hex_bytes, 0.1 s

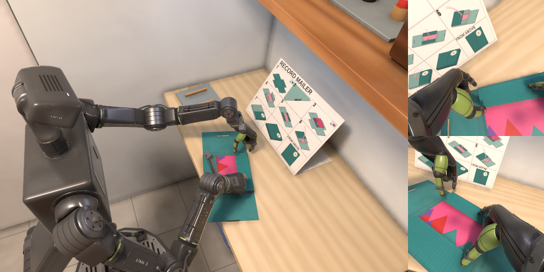R 100 1040 668, -8 93 37, 97 -2 25, 79, tips 15 -18 120, 17 107 123, 6 43 74, -10 40 66, -22 39 60. L 158 1019 822, -16 95 -26, -94 -23 -27, 36, tips 15 -11 125, 15 -82 126, 6 -44 75, -10 -40 66, -22 -39 60. Base. Camera 1062, -1 75 66, 100 1 0

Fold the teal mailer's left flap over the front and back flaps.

8008008008008008002EA8008008008008008008008008008008008008008008008467F08147E27EA81D9F3800800800800800800800800800800800800800800800800800800
